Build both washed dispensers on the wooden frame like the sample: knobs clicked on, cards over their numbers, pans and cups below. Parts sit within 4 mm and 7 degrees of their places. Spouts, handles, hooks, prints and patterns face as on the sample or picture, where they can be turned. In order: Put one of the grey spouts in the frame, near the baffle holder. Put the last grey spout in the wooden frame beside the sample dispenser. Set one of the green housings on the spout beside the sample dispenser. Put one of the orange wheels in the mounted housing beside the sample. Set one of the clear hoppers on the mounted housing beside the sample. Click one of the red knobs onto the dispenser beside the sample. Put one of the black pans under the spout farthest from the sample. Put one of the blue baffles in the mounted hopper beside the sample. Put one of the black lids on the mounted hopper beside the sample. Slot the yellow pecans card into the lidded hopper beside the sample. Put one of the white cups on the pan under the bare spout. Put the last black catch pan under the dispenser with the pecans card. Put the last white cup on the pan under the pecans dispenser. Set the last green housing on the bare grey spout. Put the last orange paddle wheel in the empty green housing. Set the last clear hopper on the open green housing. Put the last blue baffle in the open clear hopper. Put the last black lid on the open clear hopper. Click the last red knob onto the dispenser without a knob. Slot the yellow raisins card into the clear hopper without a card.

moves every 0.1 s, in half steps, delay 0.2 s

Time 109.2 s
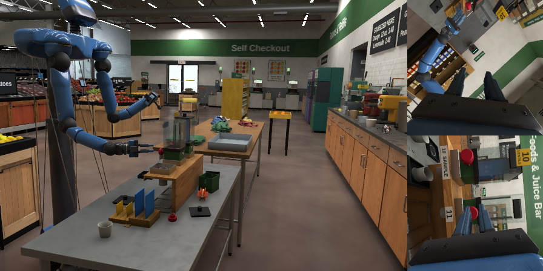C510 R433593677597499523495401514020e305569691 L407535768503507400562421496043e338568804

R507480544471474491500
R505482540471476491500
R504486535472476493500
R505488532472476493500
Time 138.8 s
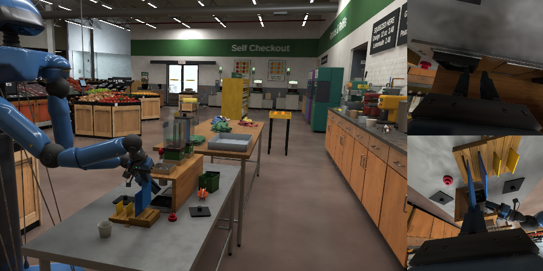C510 R441607575513582556403499525003e355575543 L444644636575565484522498597035e320604648

R513400496499500496500 L449492447508526512500
R523400499499500496500 L449500441509532514500
R530402503499500496500 L451500440509534514500
R537406505 L451502440509534514500
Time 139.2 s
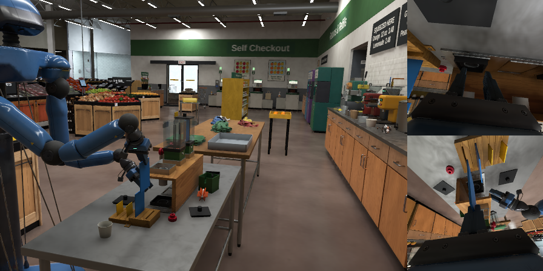C510 R441586573516582556403501526003e359571542 L433639629568570478535496594040e313604648

R540408508 L452502444509534514500
R539418510 L455502447509534514500
R535430510500498500500 L457498451508534512500
R528448508 L458496455508534512500
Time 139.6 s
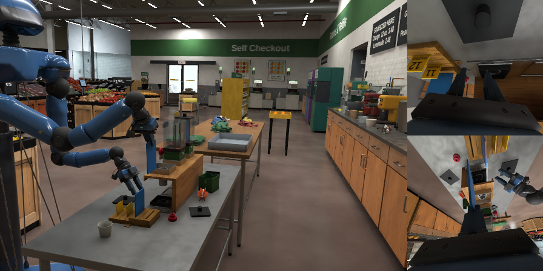C510 R449565574517582555403502526003e369556542 L422640616553578467558495581040e313604648

R519464506500500500500 L459496457510536511500
L459494459509536510500
R502496499 L460492462508536510500
L463490464508536510500
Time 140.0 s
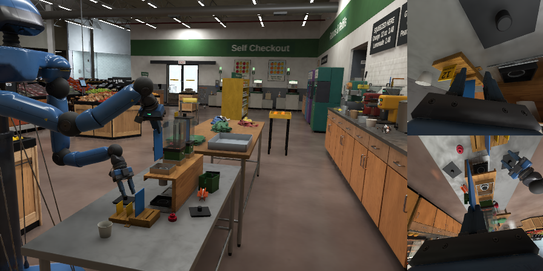C510 R455553576516582555403502525003e375543543 L413639606536585461577496563040e315604648

L465490465507536508500
R498498501 L466492467507536508500
R498498501 L468494466506536506500
L471496463506536506500
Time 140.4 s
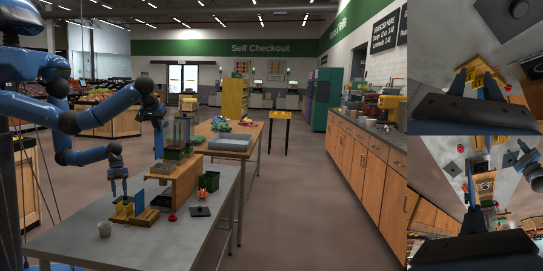C510 R455553576516582555403502525003e375542543 L403637597517590459593499536040e320604646

L472498459508536504500
L474504454507536502500
L476508451507536502500
L477512449506534500500
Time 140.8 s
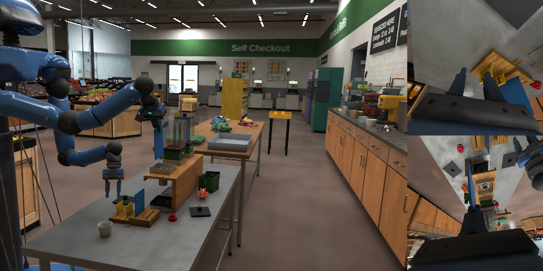C510 R455553576516582555403502525003e375542543 L397637589503592462600501509040e326603643

L479514450504530499500
L485514461502522499500
L491512473502514499500
L496506487
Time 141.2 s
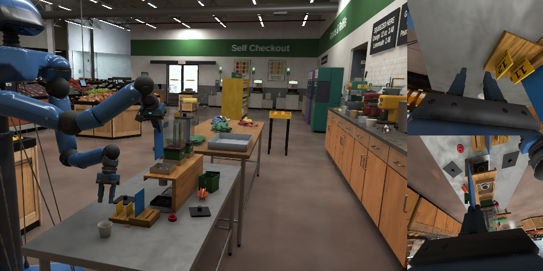C510 R455553576516582555403502525003e375542543 L392640578494594466599501485040e330602638

hold
hold
hold
hold
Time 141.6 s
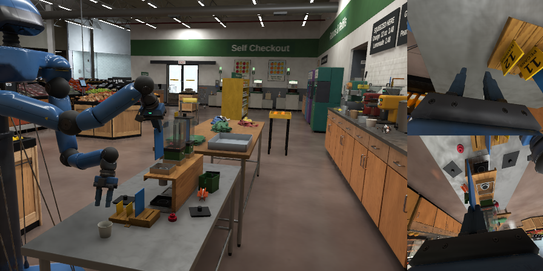C510 R455553576516582555403502525003e375542543 L392641575493594467598501481040e330602637

hold
B500503500
B500511500
B499523499
R501498508498500501500 B499535499
B499544499
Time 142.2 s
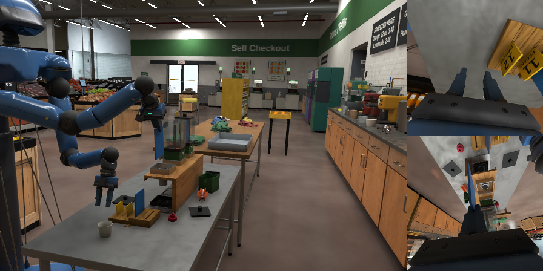C510 R456553577516582556403502525003e376542545 L392641576493594467598501481040e331602639

B499551499
B499555499
B499557498
B499556498
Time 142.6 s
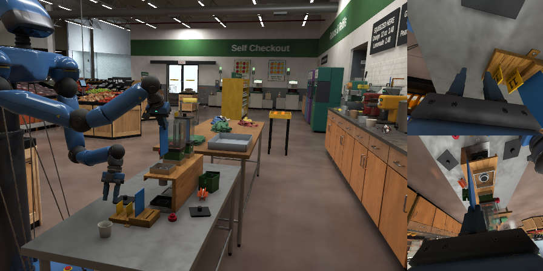C510 R460552598516582555403502525003e381542569 L396641597493594467598501481040e336602663

B499553498
B499547499
B499539499
R498500494 B499530499
